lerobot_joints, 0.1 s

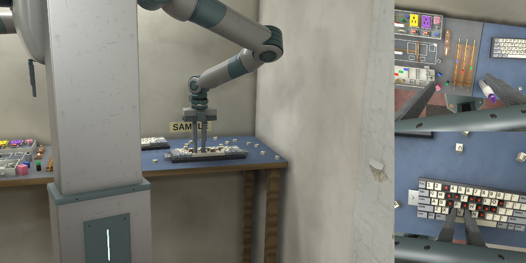R joints -14 69 -22 108 56 -64 43, 337 -524 842, 0 0 -100, -26 -97 0, 21. L joints 77 14 -87 96 77 -91 81, 568 -18 1073, 0 0 -100, 0 -100 0, 128. Torso joints 915. Base. Camera -1197 267 1334, 87 -44 -24, -45 -89 0
{"right_j1.pos": -14.5, "right_j2.pos": 69.0, "right_j3.pos": -21.7, "right_j4.pos": 108.2, "right_j5.pos": 55.7, "right_j6.pos": -64.4, "right_j7.pos": 42.7, "right_grip.pos": 16, "left_j1.pos": 76.6, "left_j2.pos": 14.0, "left_j3.pos": -86.9, "left_j4.pos": 95.8, "left_j5.pos": 77.0, "left_j6.pos": -91.1, "left_j7.pos": 81.3, "left_grip.pos": 100, "t1.pos": 915.4, "forward.pos": 0.0, "left.pos": 0.0, "turn_left.pos": 0.0}

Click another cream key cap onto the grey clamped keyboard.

{"right_j1.pos": -14.9, "right_j2.pos": 69.8, "right_j3.pos": -21.3, "right_j4.pos": 108.7, "right_j5.pos": 56.2, "right_j6.pos": -64.4, "right_j7.pos": 43.1, "right_grip.pos": 24, "left_j1.pos": 76.6, "left_j2.pos": 14.1, "left_j3.pos": -86.9, "left_j4.pos": 95.8, "left_j5.pos": 77.0, "left_j6.pos": -91.1, "left_j7.pos": 81.4, "left_grip.pos": 100, "t1.pos": 915.4, "forward.pos": 0.0, "left.pos": -0.1, "turn_left.pos": 0.0}
